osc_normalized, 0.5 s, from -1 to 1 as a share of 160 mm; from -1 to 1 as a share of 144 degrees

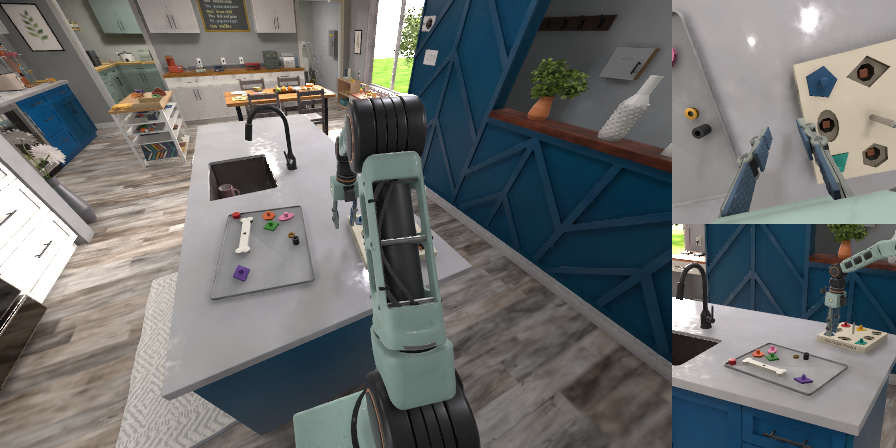R 601 -88 98, 4 0 -100, -4 -100 0, 46. Base. Head -16 41. Camera 1 112 630, 73 -20 -65, -27 -96 0

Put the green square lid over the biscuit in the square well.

[0.341, 0.607, 0.052, -0.001, -0.029, 0.025, 0.56, 0.000, 0.000, 0.000, 0.000, 0.000]
